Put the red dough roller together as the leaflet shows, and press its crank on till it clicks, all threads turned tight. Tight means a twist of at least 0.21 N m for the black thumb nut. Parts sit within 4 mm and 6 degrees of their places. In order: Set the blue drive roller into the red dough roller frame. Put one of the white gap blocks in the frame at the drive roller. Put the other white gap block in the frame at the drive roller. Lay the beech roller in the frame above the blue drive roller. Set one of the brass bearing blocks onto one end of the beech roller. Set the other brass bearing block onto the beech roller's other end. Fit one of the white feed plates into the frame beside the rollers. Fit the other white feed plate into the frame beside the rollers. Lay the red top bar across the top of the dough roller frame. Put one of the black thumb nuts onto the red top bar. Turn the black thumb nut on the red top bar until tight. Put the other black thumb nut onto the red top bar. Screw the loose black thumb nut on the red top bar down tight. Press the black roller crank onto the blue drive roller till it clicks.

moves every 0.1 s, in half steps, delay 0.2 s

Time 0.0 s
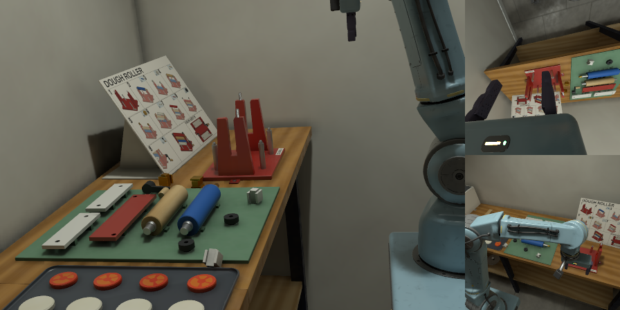C516 R563539586500600500477500403072e568486505

hold
B500496500
B500486500
B500472499
B500459499
B500449499
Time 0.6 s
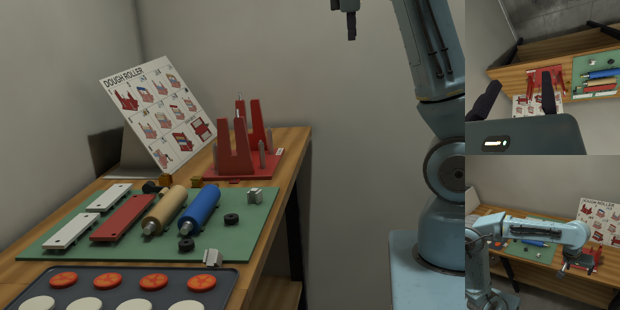C516 R564539590500600501477501403072e569486507

B500444499
B500443499
B500445499
B500450499
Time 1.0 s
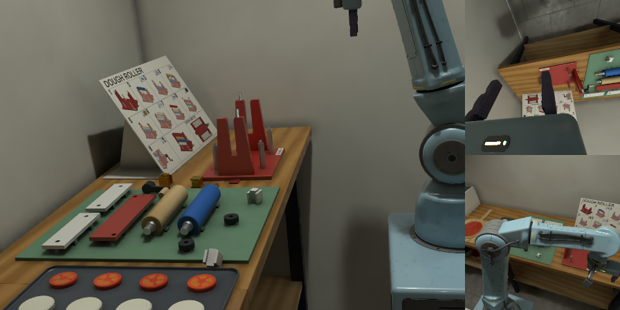C516 R570539612500600500477500403072e573486528

B500458500
B500470500
B500483500
hold
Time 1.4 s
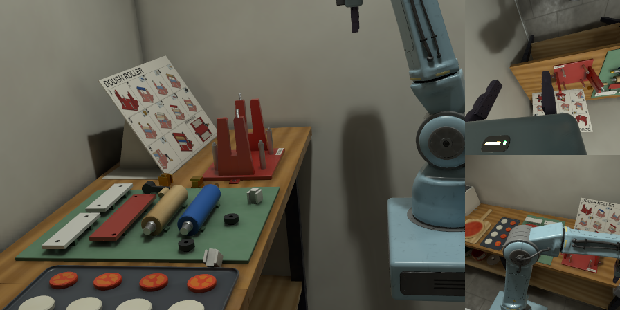C516 R575539633500600500477500403072e578486550

hold
hold
hold
hold
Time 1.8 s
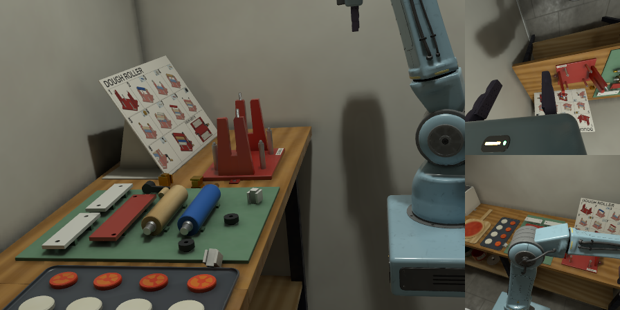C516 R575539635500600500477500403072e579486554

hold
R488508486500496500484
R472516469502492501500
R454524449503486499500
R442534435503480499500
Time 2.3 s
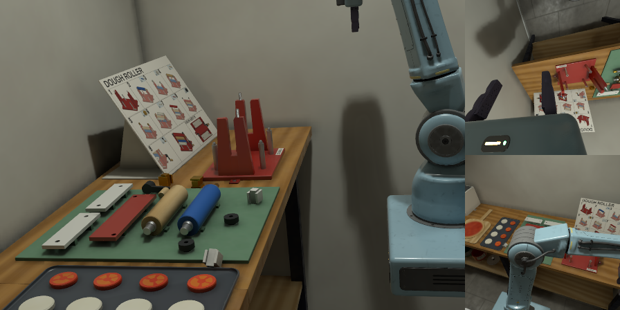C516 R574540634500600500478500402071e580486553

R436540426503474497500
R431540422505470498500
R427540420505468498500
R429542421505468498500
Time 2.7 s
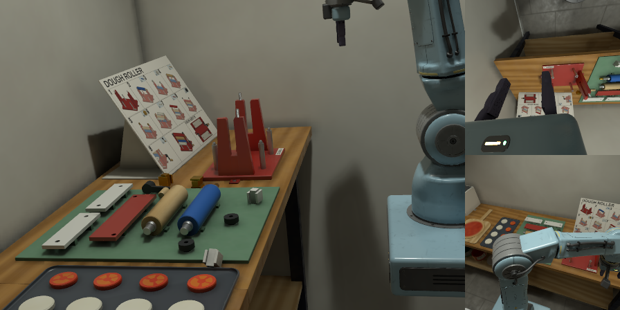C516 R562547621501600503493503400056e592484545

R429542421505466498500
R430542419504462495500
R427542420504462495500
R428542423504462495500
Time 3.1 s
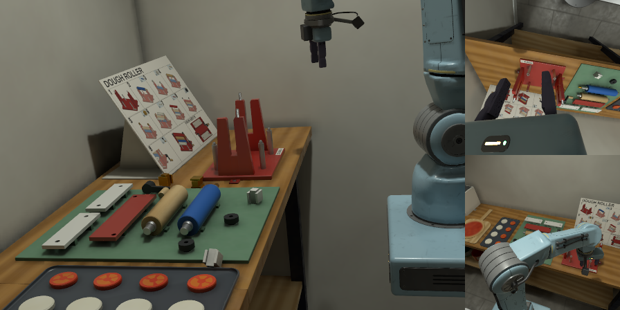C516 R546557603502600508518507402056e599483543

R429542421504460495500
R428544418504460495500
R427544420504460495500
R429542421505460493500
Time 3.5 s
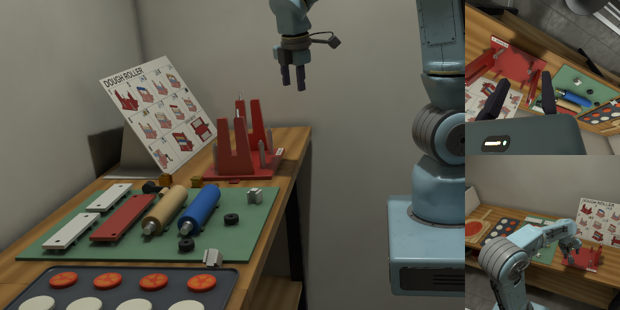C516 R530566585503599512547509412056e592483541

R429542421505462493500
R429542421505464493500
R428542423505464493500
R426542422503464493500
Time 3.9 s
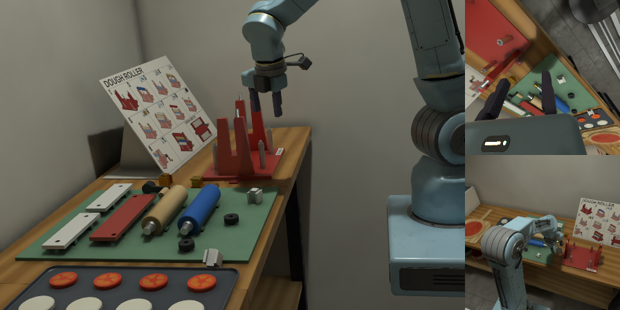C516 R514575567504598517572509431056e578485536

R429542421503466493500e426530454
R429544421503468493500
R428544418503470493500
R430542423503472493500
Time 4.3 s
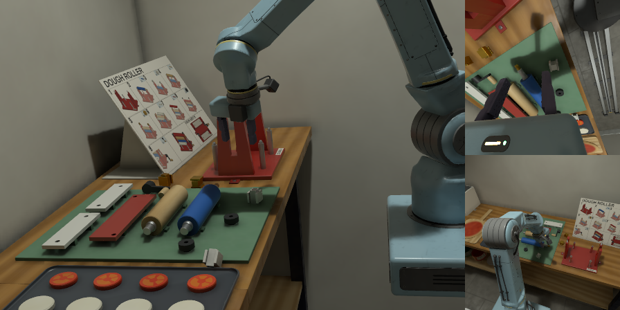C516 R498585550505598521588506453056e562490527

R438538431502478494500
R449534444502482496500
R468530467501490498500
R486526488501496498500
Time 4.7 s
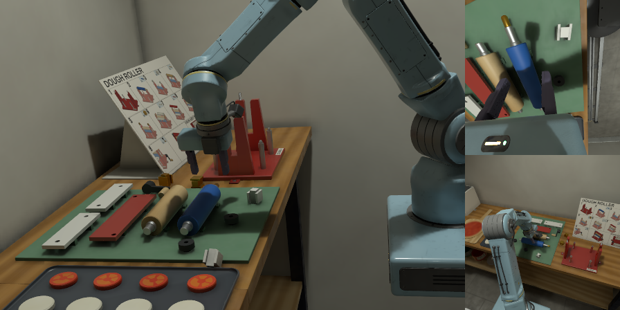C516 R482594533505597525596501473056e547499518

R496516498500498500500
hold
hold
hold
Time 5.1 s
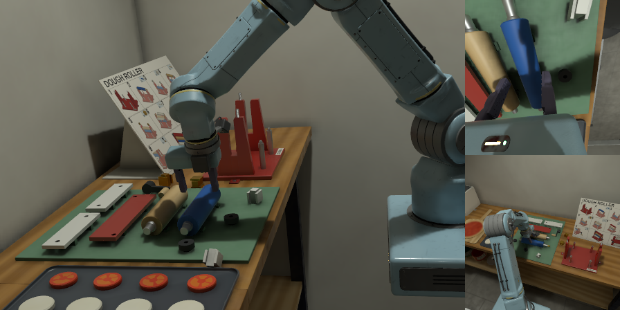C516 R478600528506596526598500478056e541504515

R493516495
R488534488
R489544491
R496546500
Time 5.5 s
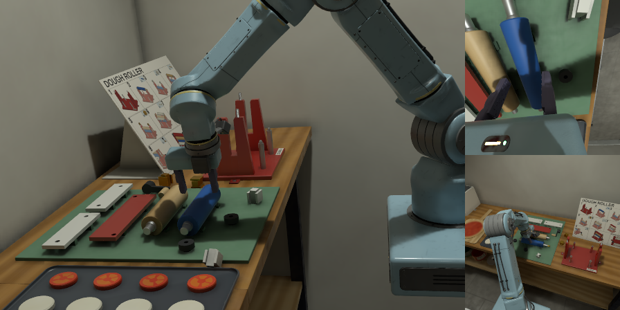C516 R477601528505597526598501478056e540504515

R499540508
R498534510
R500518506
hold
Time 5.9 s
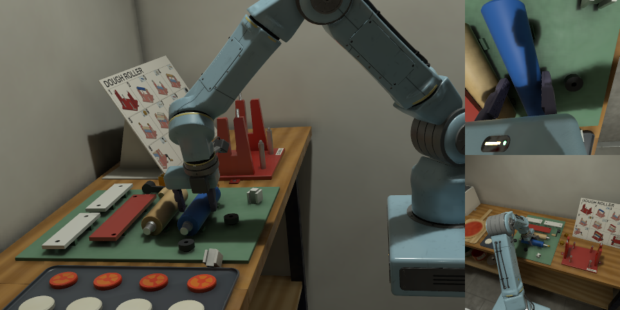C516 R476611528505596526598500478056e534510513

hold
R500500500500500500479
hold
hold
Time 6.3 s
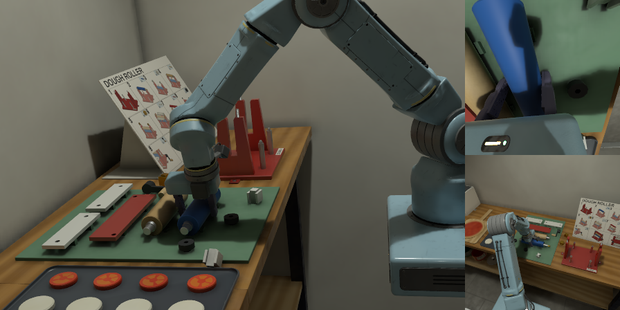C516 R476613528505597526598500478056e534510513

hold
hold
hold
hold
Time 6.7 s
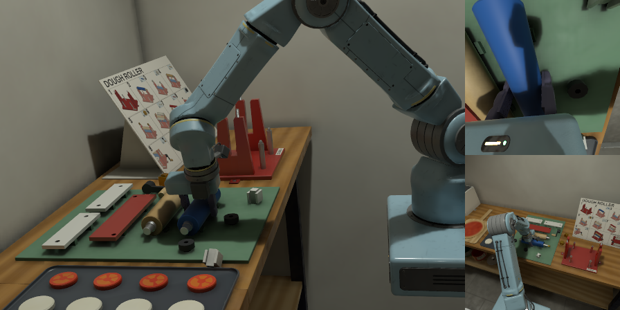C516 R476613528505597526598500478043e534510513

hold
R500480500e510492496
R500454500
R500422504
R504402517
R512404544
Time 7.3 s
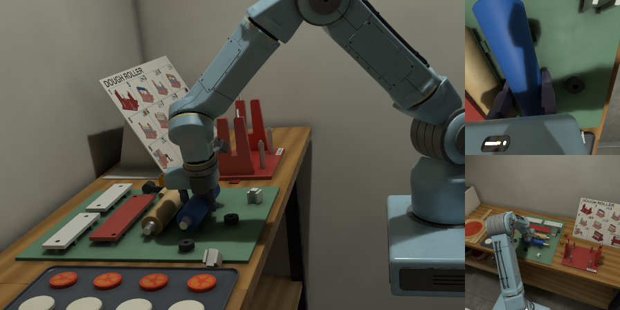C516 R476608528506597526598500478043e536508513

R518416570
R522426587
R525432592
R525434597
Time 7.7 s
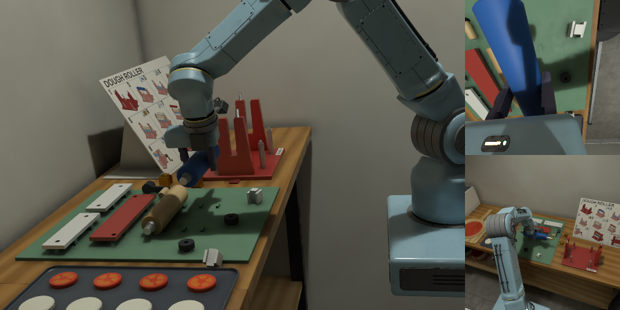C516 R479586540505597526598500478043e548497523

R527436598
R528442600e530482532
R529452603e525488530
R528468605e517492533
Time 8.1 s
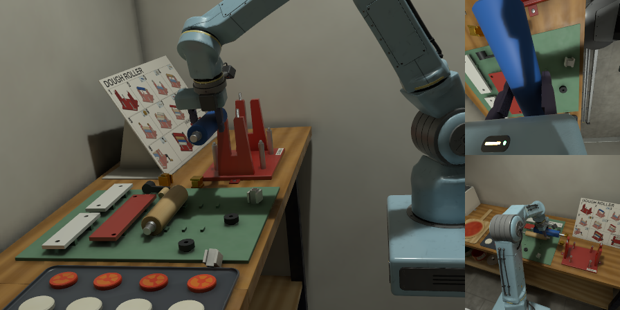C516 R484574559506596526598500478043e554493530

R530480610e509496536
R531492613e500500537
R532502615e493504538
R531508613e489508541
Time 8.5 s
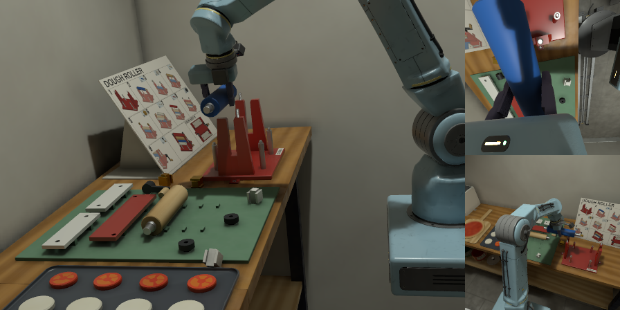C516 R491567582506596526598500478043e558492538

R528512605e487512542
R524522588e483514536
R518534561
R507538529
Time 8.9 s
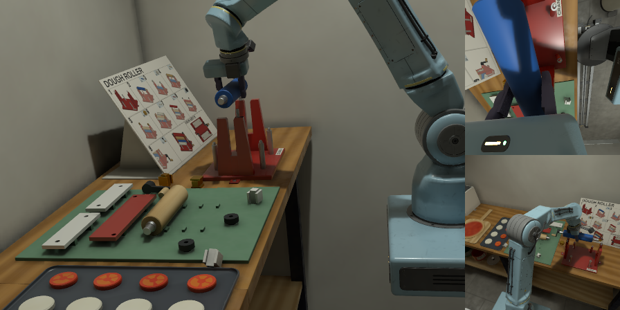C516 R498569607506596526598500478043e555494547

R502536510
R500522500
hold
hold
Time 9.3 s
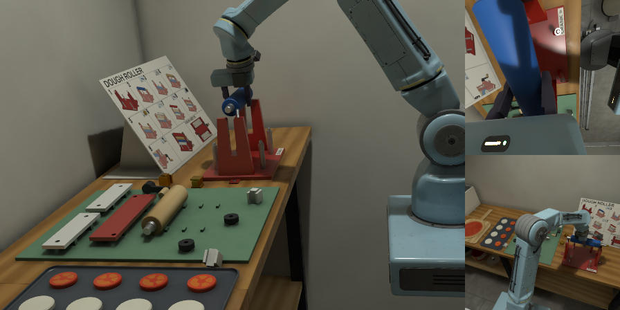C516 R500577616506596526598500478043e551496551

hold
R501496498499498502500
R501498498
R502500496
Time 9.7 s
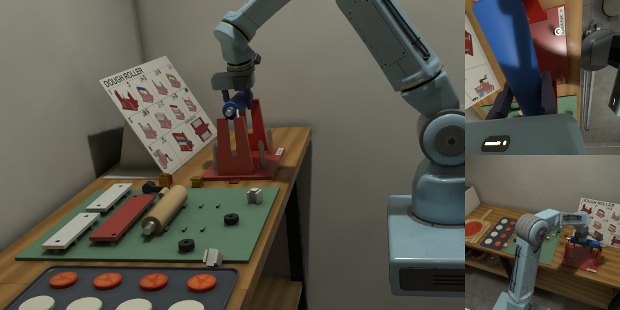C516 R500578616506596526598500479043e551496551

R500506496499500502500
R502508496
R503508499
R500508500
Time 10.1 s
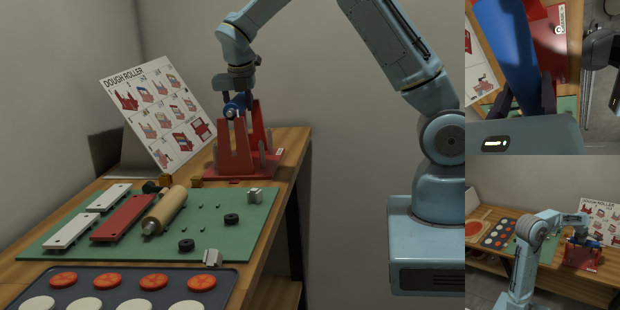C516 R501579615505597525598501479043e552496552

R498508499
R500508500
R501506498
hold
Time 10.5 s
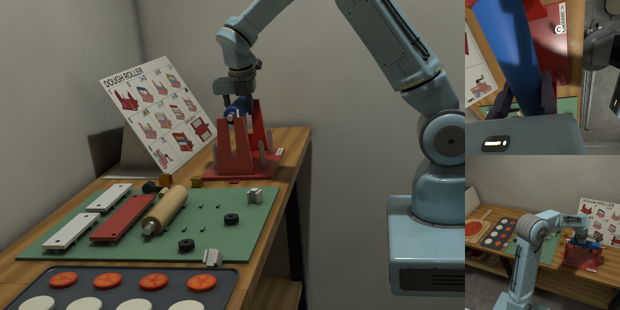C516 R500582615505597525598501479043e551497552

R500500500502500501500
hold
hold
R501514498
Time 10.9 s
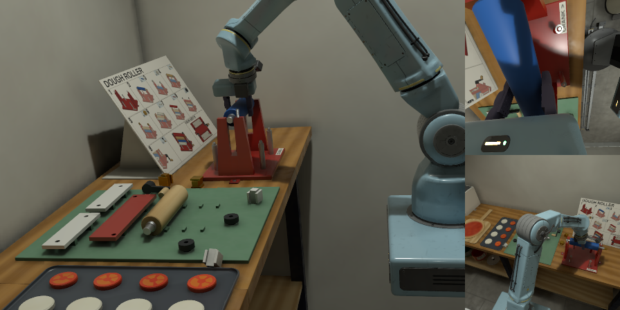C516 R500582615505597525598501478043e550497552

R501532498
R500548500
R502554501
R502556501
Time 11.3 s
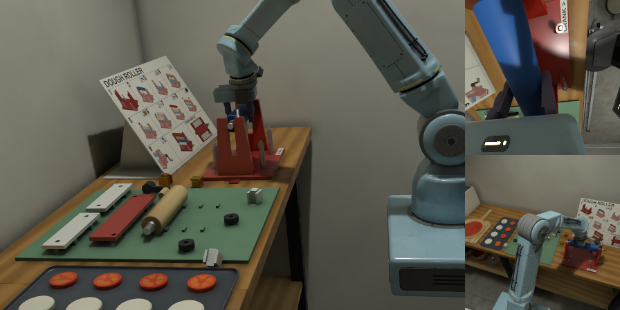C516 R500589615505597526598501479043e548499553

R500554500
R500542500
R501524498
R503510499
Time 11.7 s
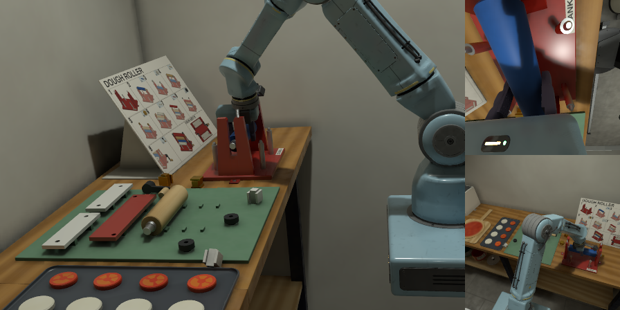C516 R500600615505597525598501479044e543502555

R502504501500500500510
R503502499498500499507
R503500499
hold
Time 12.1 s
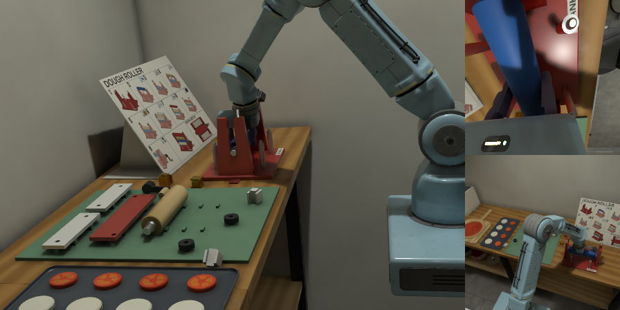C516 R500603615505597526598501478048e542503556

hold
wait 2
R500478500
R500454500e518484483
R503426499
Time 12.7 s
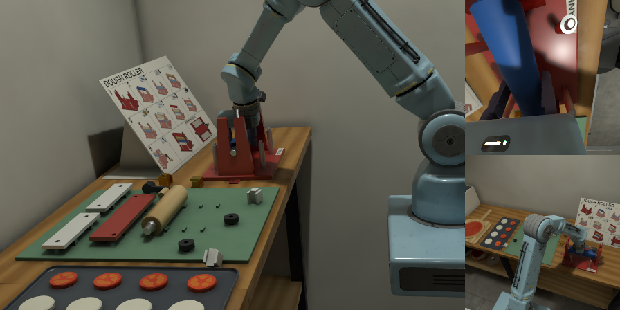C516 R501602615505597525598501479051e542503556

R500408494
R500408478497500501500
R496424453492500503484
R491446423486502503500
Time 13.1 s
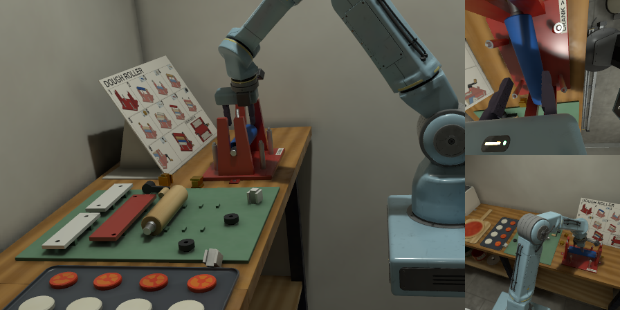C516 R501583613504597524598501478051e551496551

R487460401483504504500
R484470387481502505500
R485478384478502506500
R486488382475504507500
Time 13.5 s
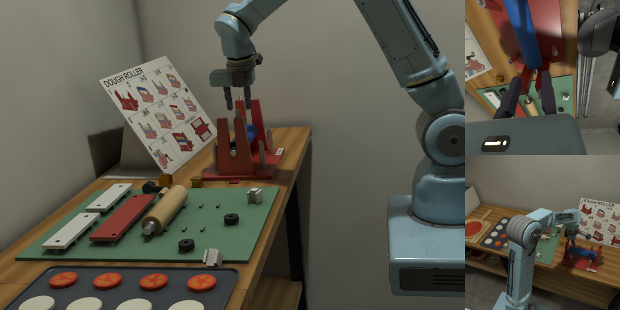C516 R499574596501599515597502477035e558492546

R484500381474504506500
R484514381474504506500
R485524385473504508500
R486532386473504508500e497500481
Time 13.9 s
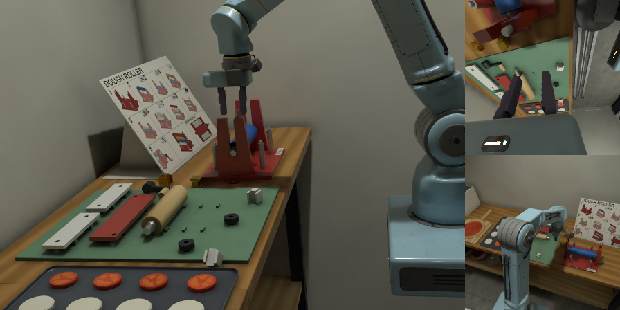C516 R495573566496600494596502474035e566489541

R486538388473504508500
R486540388474502506500
R487540391472504506500
R486540388471504507500
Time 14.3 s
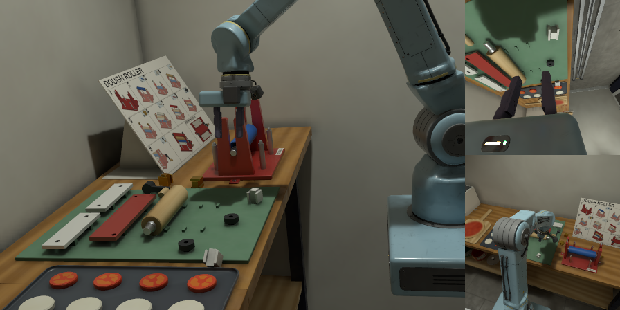C516 R492580541490596474596502471035e564489537

R486540388474504506500
R486540388475504507500
R487540391476502505500
R487540391476502505500e459520479
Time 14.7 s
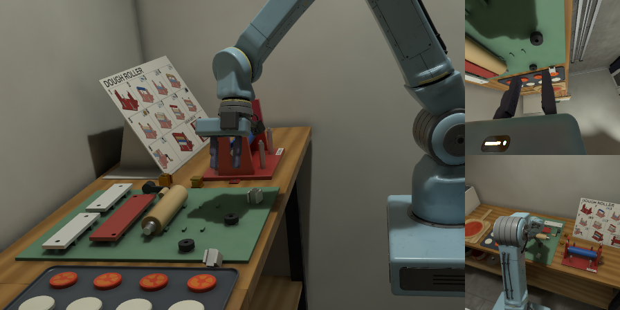C516 R489588519485589458595501469035e560491535

R485540390478504506500
R487538395482502506500
R488534408485502505500
R490530435490502502500
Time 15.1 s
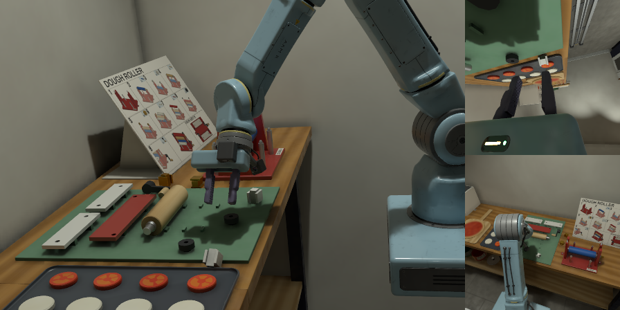C516 R486597494481580444594499467035e551495531

R492526462496500500500
R494514482497500501500
hold
R499500502
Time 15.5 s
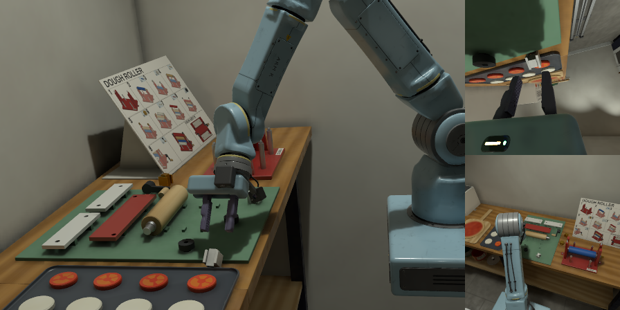C516 R485603481480576439594498467035e543500528

hold
R498502499
R497510492501500503500
R493520484500498504500
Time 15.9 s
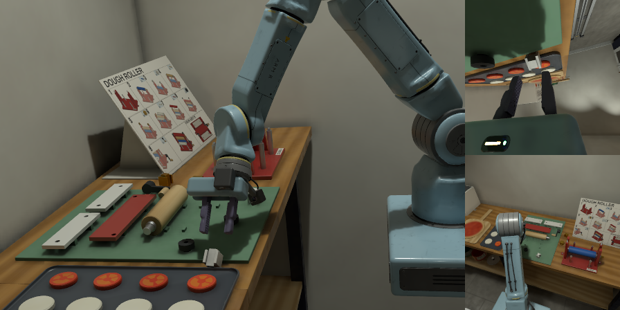C516 R484603482480576438594498467035e542501528

R489528478500498504500
R488530478
R491526481
R493520486
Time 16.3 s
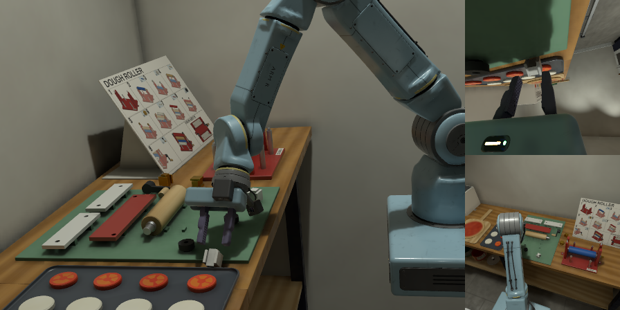C516 R482609477478576439595501468035e538504526

R495510491
hold
hold
R500500500500500500481
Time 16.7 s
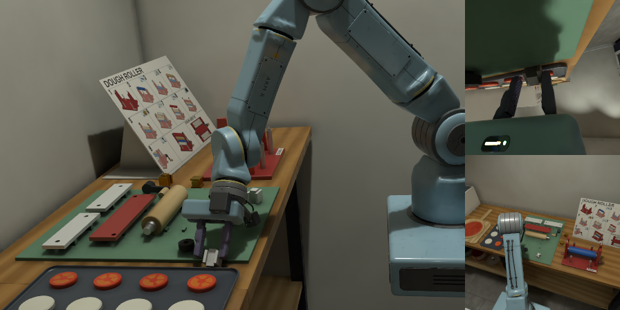C516 R481611475478576439595501468035e535506525

R500500500
hold
hold
hold
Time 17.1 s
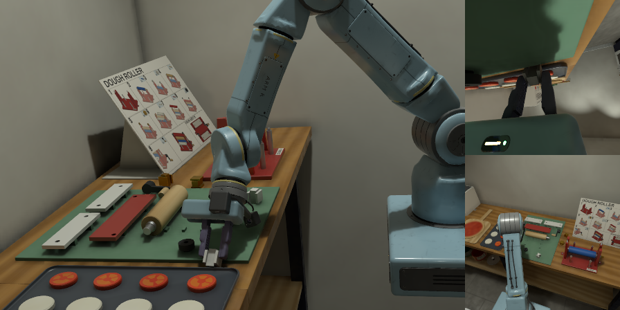C516 R481611475478576439595501468024e535506525

hold
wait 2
R501480503
R501460509501502498500
R502448531503508493500
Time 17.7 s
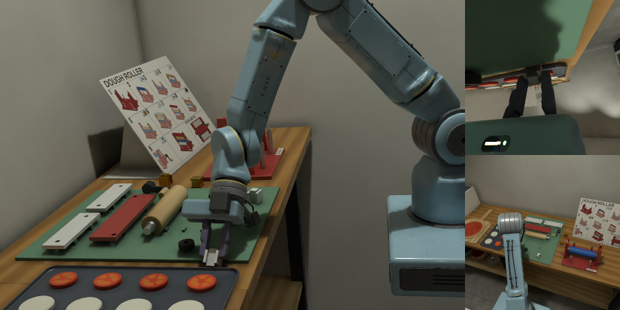C516 R481611475478576439595501468024e535506525

R503448555504514484500
R504446580507520477500
R504446595509524473500e548470505
R505446602510530472500
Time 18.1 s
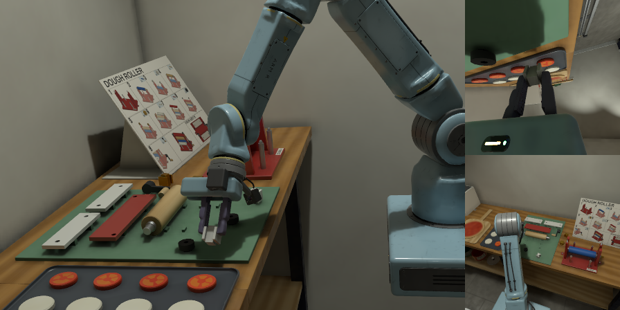C516 R482601482479578441592496462024e544500526

R505446604512534470500
R506444606515536469500
R506446606516538467500
R505450608516542467500
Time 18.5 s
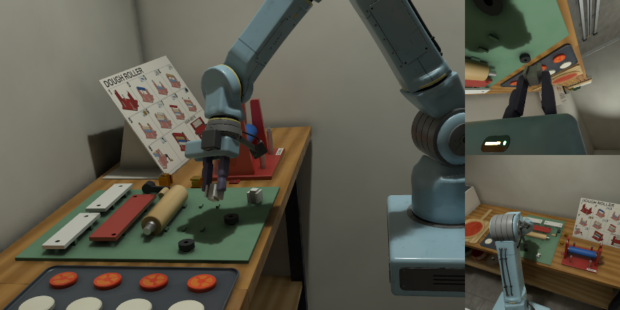C516 R483587507485587453576480439024e556493529

R505456608517544470500
R506462611518544473500
R506466615520544473500
R506474617521542476500e482508506
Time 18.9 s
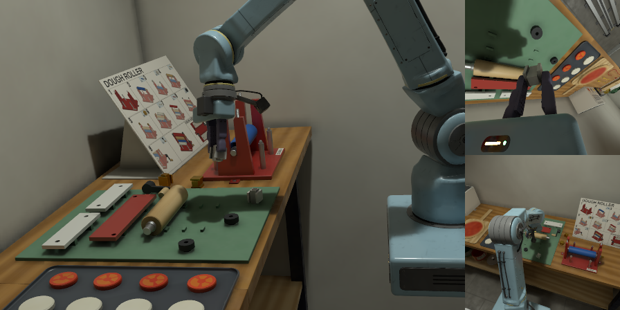C516 R484578528492594466551474418024e558492531

R506480617520542478500e474512505
R505484614520542482500
R505486619519540484500
R506488615519536486500
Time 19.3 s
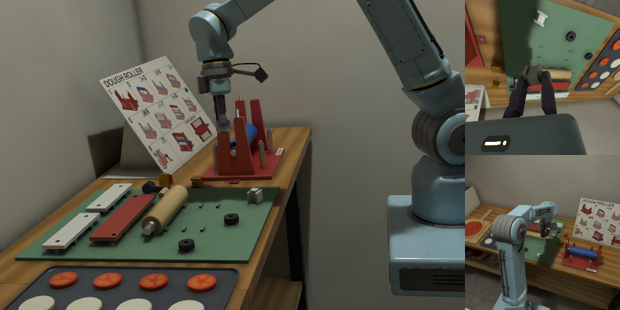C516 R486571553500598481516481403024e556493533

R505488608518532488500
R505492588514524493500
R504502569509516495500
R501518539505508498500
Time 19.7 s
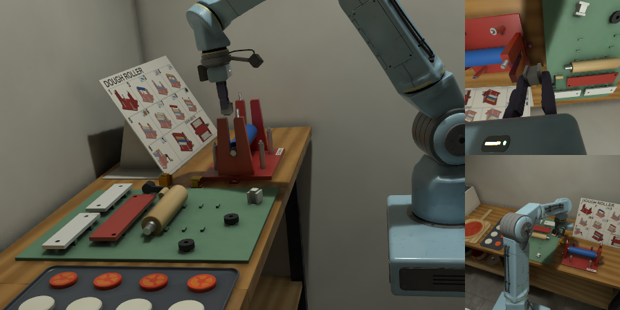C516 R488568581508600496484497401024e547497539

R500526515503504499500
R501518503
R500506500
hold
